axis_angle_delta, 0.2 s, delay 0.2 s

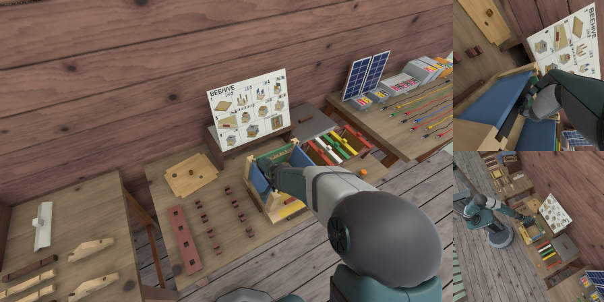R 278 574 167, 38 4 -93, -11 99 0, 9, tips 15 30 124, 15 63 125, 6 45 63. Base. Head 70 53. Camera -34 243 873, 21 57 -80, 94 -35 0

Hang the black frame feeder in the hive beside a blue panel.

position: 0.0 0.0 0.0; rotation: -0.52 -0.73 -0.44 0.1; gripper: 2.6; thumb: 0.0 -1.2 0.0; index: 0.0 1.2 0.0; middle: 0.0 -0.1 0.5
base: 0.0 0.0 0.0
